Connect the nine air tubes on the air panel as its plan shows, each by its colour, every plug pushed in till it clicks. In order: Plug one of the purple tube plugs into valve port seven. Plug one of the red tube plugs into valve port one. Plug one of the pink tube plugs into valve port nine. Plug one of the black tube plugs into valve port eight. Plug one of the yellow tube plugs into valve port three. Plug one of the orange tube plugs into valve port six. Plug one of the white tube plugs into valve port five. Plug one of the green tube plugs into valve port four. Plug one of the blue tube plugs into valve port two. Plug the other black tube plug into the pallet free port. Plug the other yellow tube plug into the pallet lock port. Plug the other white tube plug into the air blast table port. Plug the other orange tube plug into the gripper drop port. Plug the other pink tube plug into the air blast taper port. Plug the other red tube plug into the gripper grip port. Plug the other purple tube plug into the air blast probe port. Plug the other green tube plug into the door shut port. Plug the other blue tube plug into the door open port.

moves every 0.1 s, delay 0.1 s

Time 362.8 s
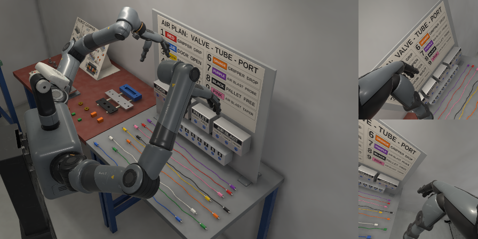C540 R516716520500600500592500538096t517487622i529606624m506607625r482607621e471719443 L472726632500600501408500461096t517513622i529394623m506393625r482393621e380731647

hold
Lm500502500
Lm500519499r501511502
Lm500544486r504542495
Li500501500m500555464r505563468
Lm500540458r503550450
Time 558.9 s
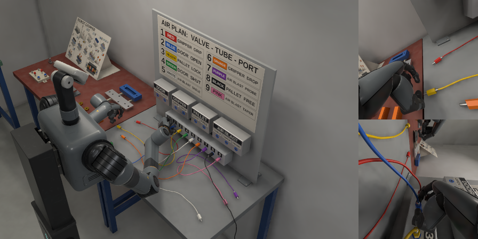C540 R491854659563556554446482582002t519532608i525557609m506545564r486543557e465820527 L409861686500600500458500409009t517472607i526436609m506456575r487460567e345829594

R507499502i499481486
R509499503501500499500
R510499503
hold
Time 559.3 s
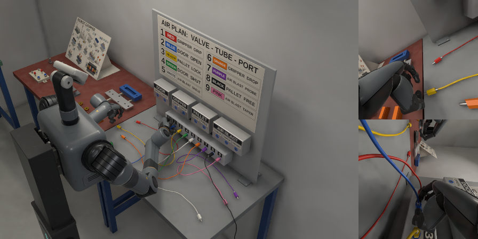C540 R492854659564553556444482581002t518533608i525557610m506545564r486543557e463821528 L409861686500600500458500409009t517472607i526436609m506456575r487460567e345829594

hold
hold
R507498501
R505498500
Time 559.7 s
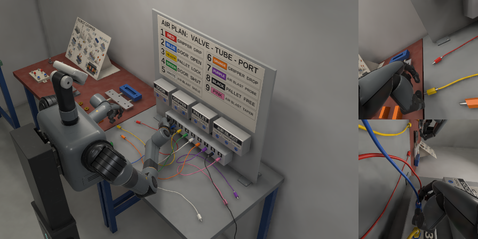C540 R492854659564553556444481581002t518533608i525557610m506545564r486543557e463821528 L409861686501600500458500409009t517472607i526436609m506456575r487460567e345829594

R504497499
R504497499
hold
R504497500
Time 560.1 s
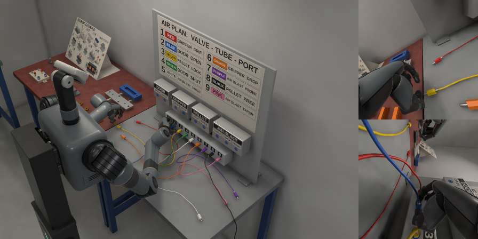C540 R492854659564553556444481581002t518533608i525557610m506545564r486543557e463821527 L409861686500600500458500409009t517472607i526436609m506456575r487460567e345829594

hold
R505498500
R506498500
R507498501
hold
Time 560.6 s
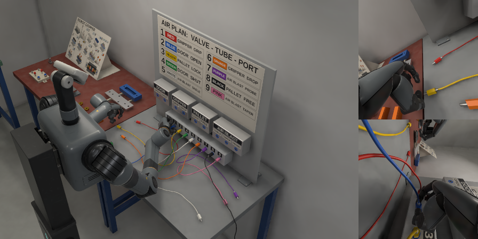C540 R492854659564553556444482581002t518533608i525557610m506545564r486543557e463821527 L409861686500600500458500409009t517472607i526436609m506456575r487460567e345829594

R508498502
R508498503
R509499503
hold
hold
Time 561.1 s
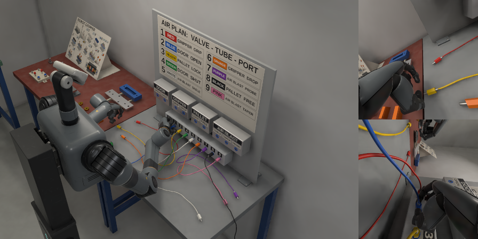C540 R492854659563553556444481581002t519533608i525557610m506545564r486543557e463821528 L409861686501600500458500409009t517472607i526436609m506456575r487460567e345829594

R507499502t501510495i499490494
R505499501t499500500i500499500
R504499500t500499500i500501500
R503499500t500498500i500502500
R499499496t500497500i500502500
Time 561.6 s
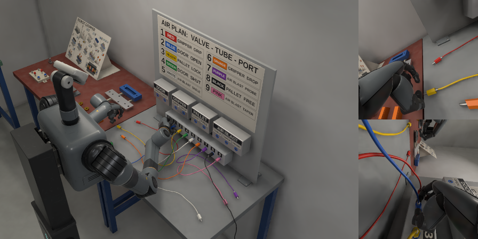C540 R492853659564553556444481581002t519533608i525558610m506545564r486543557e463821527 L409861686500600500458500409009t517472607i526436609m506456575r487460567e345829594

R494499492t499496500i500503500
R491499489t499492501i501506499m500499504r500499504
R490499489t498494500m500500506r500499505
R494499493i500503499m500500506r500499505
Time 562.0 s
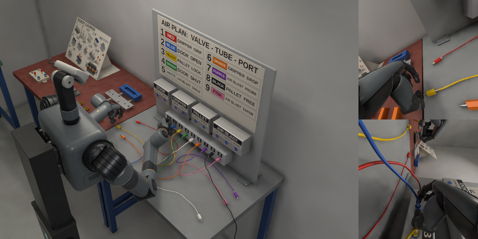C540 R489853656564553556444482581010t518528608i525564609m506544566r487542559e462823523 L409861686500600500458500409009t517472607i526436609m506456575r487460567e345829594

Rt499500500m500500506r500499505
Ri500499500m500499505r500499504
Rr500499503
Rt499501500m500500502r500499502
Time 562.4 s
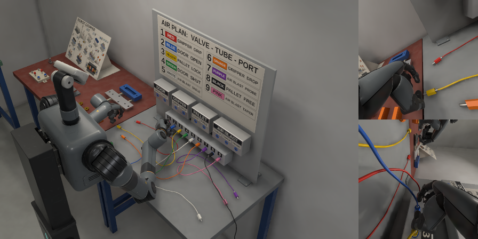C540 R488853655564553556444482581011t517527608i526565609m506544573r487541565e462824522 L409861686500600500458500409009t517472607i526436609m506456575r487460567e345829594

Rt500504500i500495500
R500500500t500505500
Ri499495500
Ri499496500
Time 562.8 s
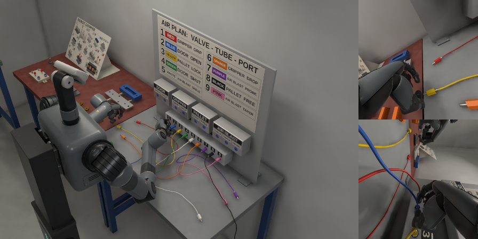C540 R488853655564553556444482581005t517531608i525560609m506544575r487540567e462824522 L409861686500600500458500409009t517472607i526436609m506456575r487460567e345829594

R499500500
Rt500502500i500498500
Rt500503500
Rt500499500
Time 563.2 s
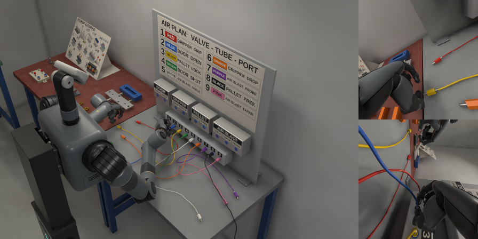C540 R488853655564553556444482581001t517533608i525557609m506544575r487540567e462824523 L409861686500600500458500409009t517472607i526436609m506456575r487460567e345829594

Rt501503498i500496498m500500499r500500499
Rt500502500i500499500m500500501r500501500
Rt500503499i500498499m500500499
R500500500t499501501i500502501m500500501r500500501
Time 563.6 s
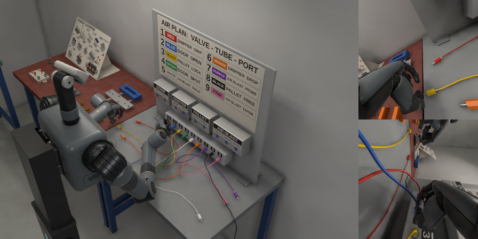C540 R488853655564553556444482581000t518536607i525555608m506544575r487540566e462824523 L409861686500600500458500409009t517472607i526436609m506456575r487460567e345829594

hold
R500501500
R501501501
R503500503
R505499505
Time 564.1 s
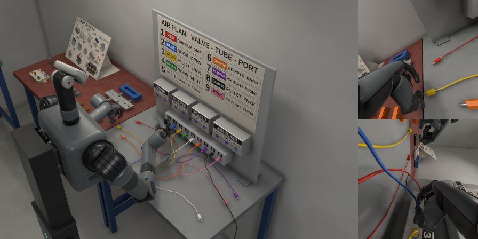C540 R488853655564553556444482581000t517536608i525556609m506544575r487540567e461824523 L409861686500600500458500409009t517472607i526436609m506456575r487460567e345829594

R508500506
R511501507t500500501
R514502508t500499502
R514503507t500499501i500498499m500500499r500500499
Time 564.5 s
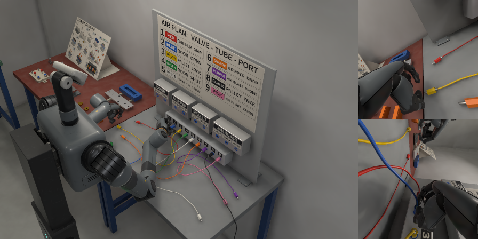C540 R489852656564552557444481581000t518537605i525556608m506544575r487540567e463822525 L408861686501600500458500409009t517472607i526436609m506456575r487460567e345829594

Rt500502500i500496498m500500497r500500498
Rt500506498i499493497r500500497
Rt500510497i499491496m500500497r500500497
Rt501511496i499489495m500500497r500500497
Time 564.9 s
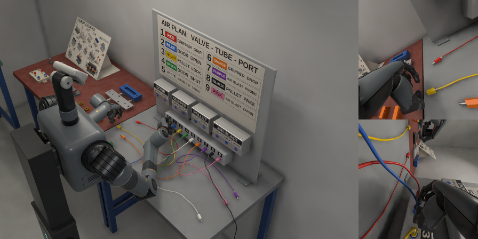C540 R490852657564552557444481581000t518537605i525555607m506544572r487540564e463822526 L409861686501600500458500409009t517472607i526436609m506456575r487460567e345829594

Rt501506499i500495498m500500499r500500499
R508503503t500500499i500500499m500500502r500500502
R506502502t500499500i500501500
R503500501t500498500i500502500
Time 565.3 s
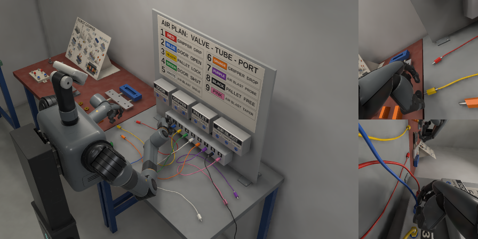C540 R490852657564552556444481581000t518536604i525555606m506544573r487540565e463822525 L409861686500600500458500409009t517472607i526436609m506456575r487460567e345829594

R499495498498501502500t500497501i500503501
R494489494497501504500t500496501i501504501
R486483488495503507500i501505501
R481478481492506511500t499497502i500504502m500500501r500500501
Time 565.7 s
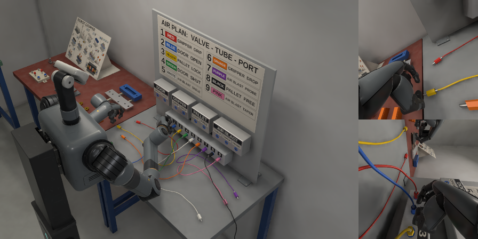C540 R489850655563557553446482582002t518533605i525559607m506544573r487540565e466821524 L409861686500600500458500409009t517472607i526436609m506456575r487460567e345829594

R482477473491510513500t499497502i500503502e514497487
R490481465491514514500t499497502i500502501m500500501r500500501e506501484
R505487459493517513500m500500501r500500501e497507479
R520492455496519510500i500501500e493510473
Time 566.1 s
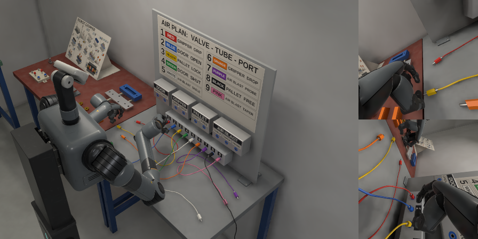C540 R483841642557574536464483592007t517530607i525563608m506544574r487540566e471821518 L409861686500600500458500409009t517472607i526436609m506456575r487460567e345829594

R530496451498520508500
R536498449499521507500
R538498448499521507500
R538498447499521507500
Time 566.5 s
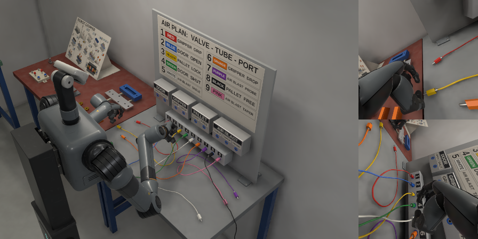C540 R495840620555581518494482598008t517529607i525563609m506544575r487540567e468825505 L409861686500600500458500409009t517472607i526436609m506456575r487460567e345829594

R537499448499521506500
R537499449499521506500
R537499449499521507500
R538499447499521507500
